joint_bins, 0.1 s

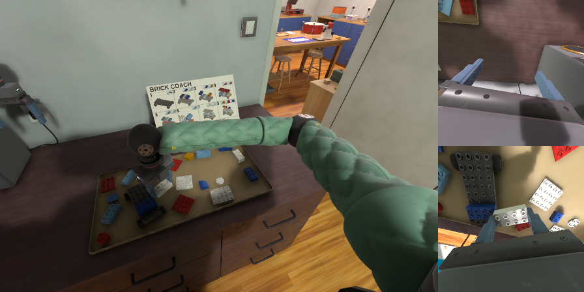R joints 72 21 -83 120 -105 99 55, 554 99 85, 0 -1 -100, 66 -75 1, 62. L joints 80 66 -67 96 -93 104 -151, 775 520 261, 0 0 -100, 0 100 0, 110. Torso joints 640. Camera 146 -13 607, 73 -16 -66, -21 -98 1

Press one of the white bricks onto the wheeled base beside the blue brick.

128 121 128 123 128 129 143 122 128 128 128 128 128 128 128 255 128
